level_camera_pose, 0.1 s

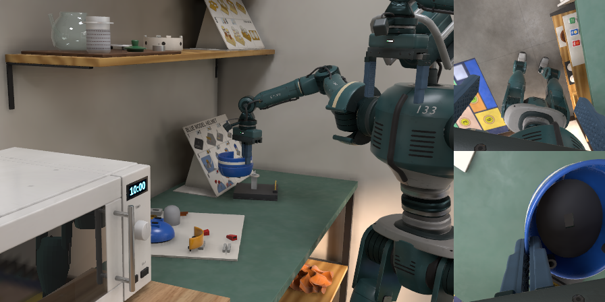R 82 451 1932, 0 100 -1, -67 1 75, 4. L 342 111 1099, 0 100 0, -60 0 80, 110. Base. Camera 619, 0 21 98, 100 -2 0
R521613733500600499433501575004 L585528525500600500440500580110 B500500500

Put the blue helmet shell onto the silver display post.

R524609740500600500461500592000
